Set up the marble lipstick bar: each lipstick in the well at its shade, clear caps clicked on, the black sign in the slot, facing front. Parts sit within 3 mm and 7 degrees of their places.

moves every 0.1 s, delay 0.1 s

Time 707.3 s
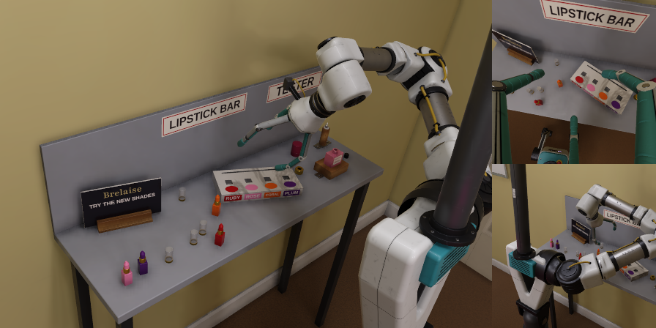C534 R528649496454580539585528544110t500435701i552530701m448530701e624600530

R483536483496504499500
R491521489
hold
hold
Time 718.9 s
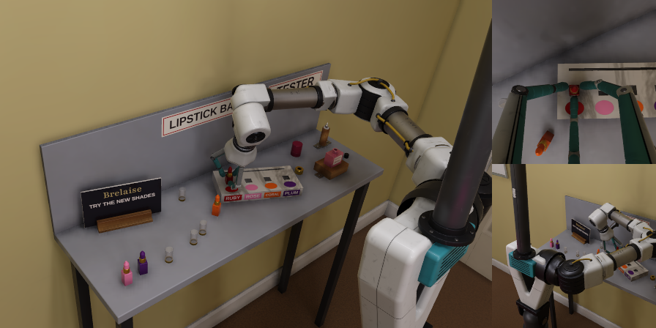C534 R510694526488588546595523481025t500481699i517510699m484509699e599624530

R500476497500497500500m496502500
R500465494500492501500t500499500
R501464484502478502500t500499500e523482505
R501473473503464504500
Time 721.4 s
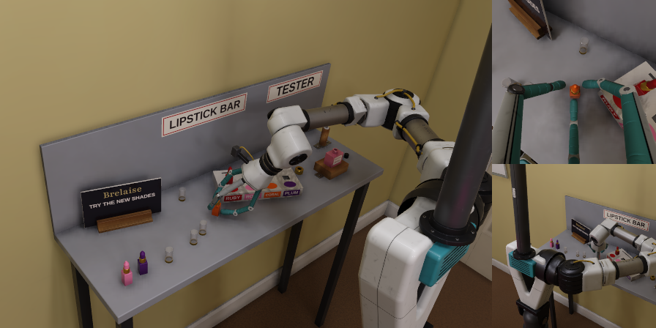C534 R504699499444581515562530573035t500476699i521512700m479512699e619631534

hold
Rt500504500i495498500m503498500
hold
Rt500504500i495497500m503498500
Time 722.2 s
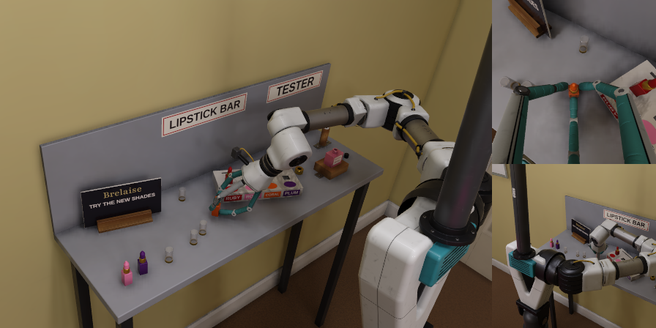C534 R504700499444581515562529573022t500482700i514508700m484509700e619632534

Rt500507497i492495496m508496497
Rt500511496i487492494m513493495
hold
Rt500509497
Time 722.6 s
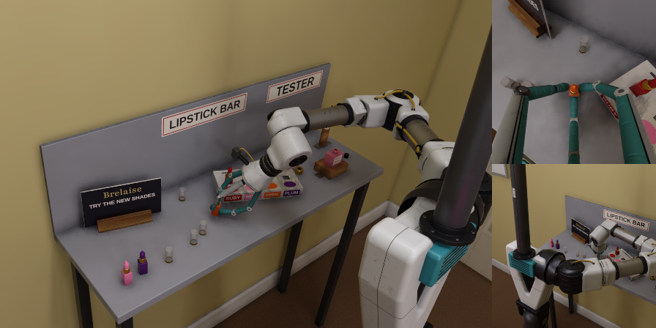C534 R504700499444581515562529573018t500484699i513508699m486508699e619632534

Ri488491495m511494496
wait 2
R502486501500503500500
R506473505500508499500
R518465516499518498500e509479501
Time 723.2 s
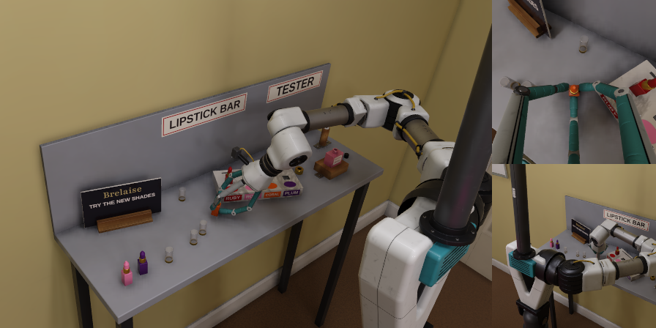C534 R504699499444581515562529572018t500484699i513508699m487507699e619631534

R530465528498529497500e513477501
R540471539497537497500e519480501
R544478545497540497500i489490495m510495496e521486501
R546485548497541496500e521491501
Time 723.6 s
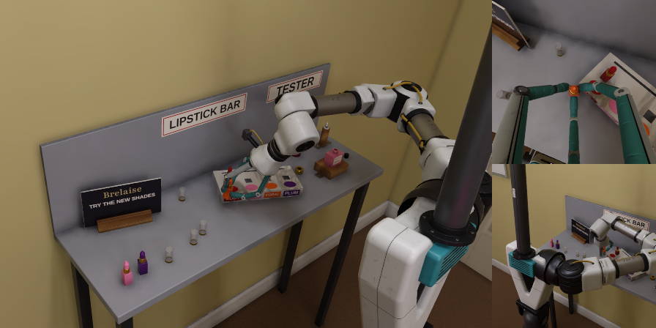C534 R513689508452583528580529552018t500484699i513508699m487507699e623624535

R547490549497541496500e520493500
R545496548497541496500e517496500
R542502545497539496500
R532509534498530496500
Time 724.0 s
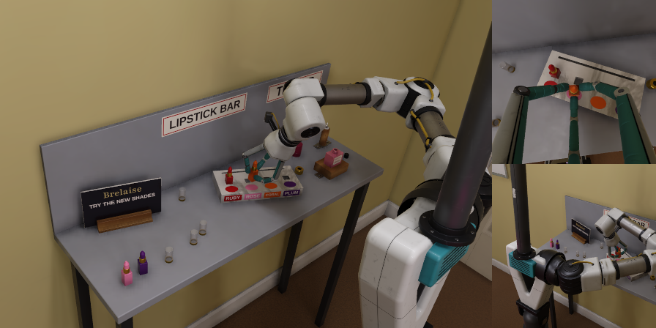C534 R530686525471586542596527509018t500484699i513508699m487507698e629621535

R520513521499519497500m509495497
R510511509500510498500
R504506503500504499500
hold
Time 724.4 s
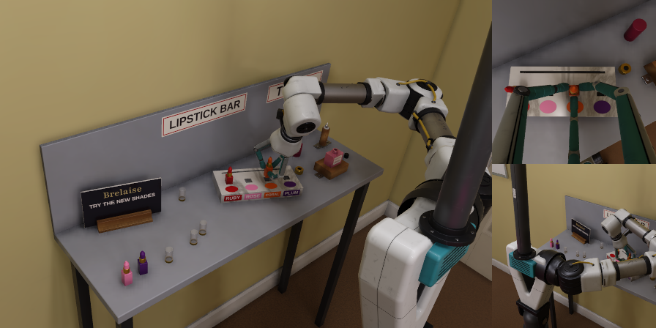C534 R539689534487588546595524482018t500484699i513508699m487507698e631623535

hold
hold
hold
R499501497502500501500
R499503496503501501500
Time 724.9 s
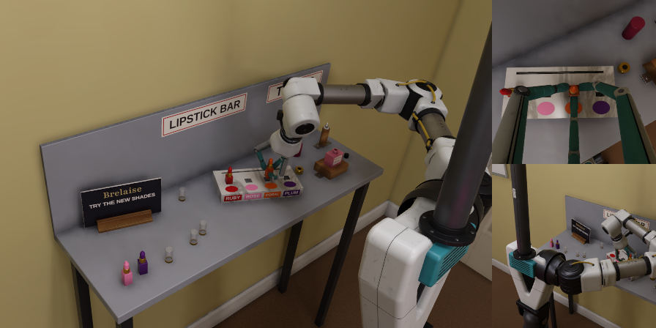C534 R540690535487588546595524481018t500484699i513508699m487507698e631623535

R499504496i489489495m508496497
R499505497
R500505499
R500505499
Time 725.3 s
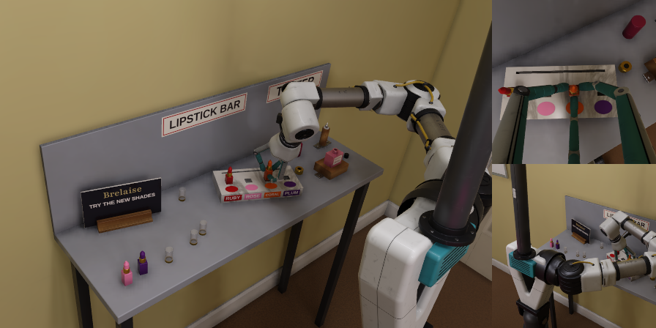C534 R539692534487587548595525481018t500484699i513507699m487508698e630624535

R500505499
R500506499
R500506498i488490495m507495498
R500505498
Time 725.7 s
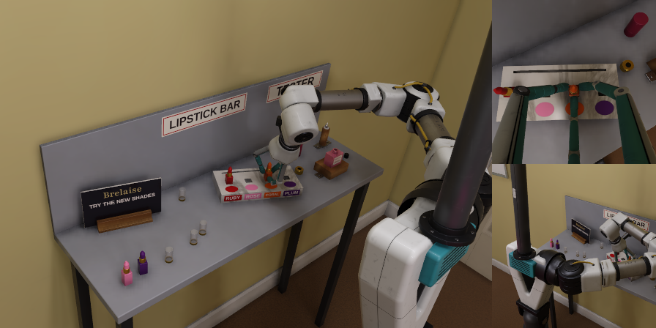C534 R539694534487587548595525481018t500484699i513507699m487508698e630625535

hold
hold
hold
R500499499
hold
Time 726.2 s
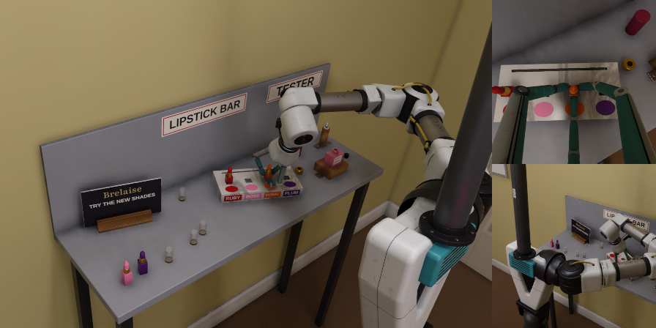C534 R539695534487587548595525481018t500484699i513507699m487507699e630625535

hold
Rt500505499i494495498m503498499
R500498499t500501500i500500501m501500500
R500497499t500499500i501500500m499501500
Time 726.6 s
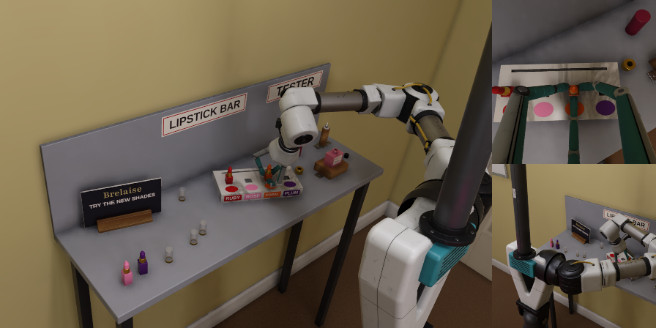C534 R539695534487587548595525481018t500484699i513508699m487507699e630625535

Rt500499499i501501499m498501500
R500496498t500498500i501501499m498501500
R500495498t500497500i502501500m497501500
R500493498t500494500i506503500m495503500
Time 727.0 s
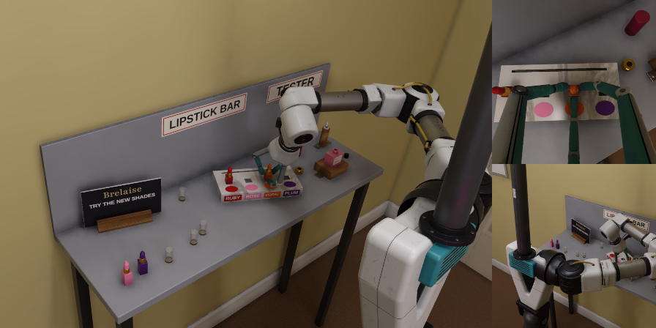C534 R539695534487587548595525481022t500482699i515509699m485508699e630625535

R500488498m495503500
R499474497
R496460494500498501500
R487452481501492501500e496478499
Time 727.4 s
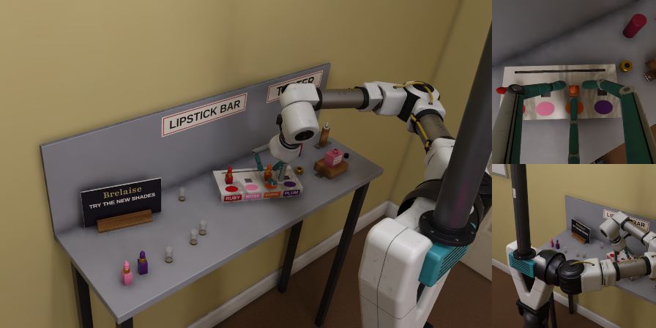C534 R539691534487587548595525481035t500476699i521512699m480511699e630624535

R478453467501485501500
R467463452502481502500
R461475443502479502500
R457487439502478502500
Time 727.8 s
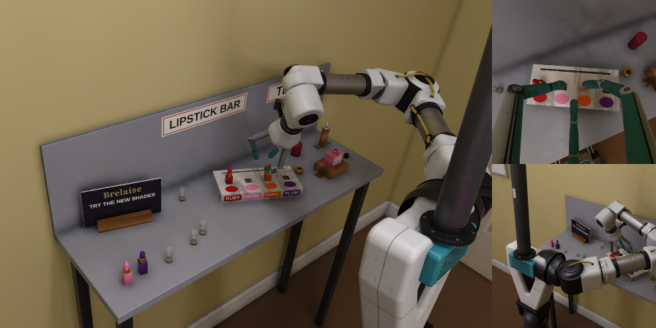C534 R533677526479586547596527493035t500476699i521512699m479512699e625617534

R456494437502478502500e455495493
R456500437502479502500e452496490
R456503437502480502500e451498488
R455506437502480502500e450502486
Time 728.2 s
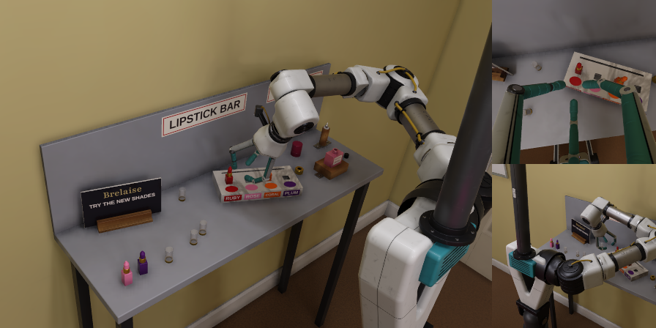C534 R517674506467584542594528518035t500476699i521512699m479512699e609614532

R455508438501480502500e451503483
R456510438501480502500
R456511438501481502500
R456512438501481502500
